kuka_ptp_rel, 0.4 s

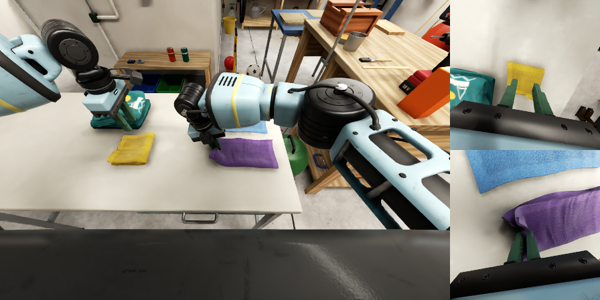R joints 114 -6 -103 65 -92 92 -108, 515 32 854, 0 -27 -96, -1 -96 27, 8. L joints 116 53 -83 101 90 -96 -42, 520 296 974, 3 0 -100, -100 -1 -3, 32. Torso joints 408. Base. Head 0 55. Camera 185 0 1303, 57 0 -82, 0 -100 0

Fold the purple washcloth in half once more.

R: PTP_REL {A1 2.56, A2 14.65, A3 5.86, A4 16.38, A5 1.81, A6 -5.19, A7 1.03}
R: GRIP(7.4)
